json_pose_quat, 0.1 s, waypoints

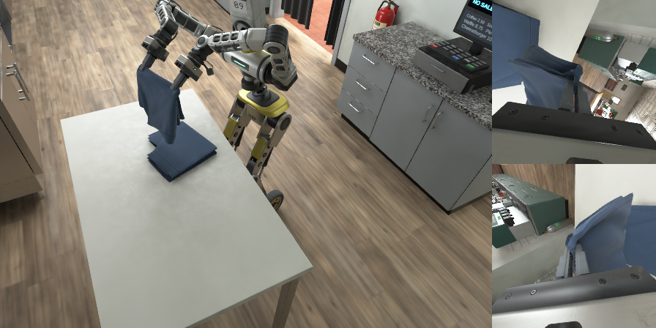R 500 -180 1163, 78 9 -61, -61 -3 -79, 7. L 491 22 1164, 79 -2 -61, 61 2 79, 5. Base. Camera 1123 1037 1937, -51 -48 -72, -71 70 3
{"right": {"position": [0.500, -0.180, 1.163], "rotation": [0.335, -0.659, 0.610, -0.285], "gripper": 0.007}, "left": {"position": [0.491, 0.022, 1.164], "rotation": [0.323, 0.631, 0.639, 0.300], "gripper": 0.005}, "base": [0.000, 0.000, 0.000]}

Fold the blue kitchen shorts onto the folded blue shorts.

{"right": {"position": [0.501, -0.181, 1.163], "rotation": [0.336, -0.657, 0.610, -0.288]}, "left": {"rotation": [0.319, 0.627, 0.643, 0.303], "gripper": 0.000}}
